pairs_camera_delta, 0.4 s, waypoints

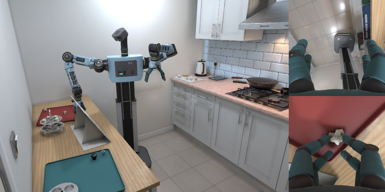R -585 164 1784, 2 94 33, 53 -29 79, 23, tips 19 -21 132, 19 19 131, -19 16 131, -19 -16 131. L 77 -123 1415, 3 94 33, -98 9 -18, 112, tips 19 66 131, 19 -66 131, -19 -66 131, -19 66 131. Base. Camera 760, -3 -94 -33

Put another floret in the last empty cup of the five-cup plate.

R: position x=-1 y=-13 z=-4 rotation rx=+0.0 ry=+0.1 rz=+0.0 grip=-16 thumb thumb_x=+0 thumb_y=+8 thumb_z=-3 index index_x=+0 index_y=-12 index_z=-4 middle middle_x=+0 middle_y=-8 middle_z=-3 ring ring_x=+0 ring_y=+9 ring_z=-3 | L: position x=-1 y=+0 z=+0 | base forward=+0 left=+0 turn_left=+0.0
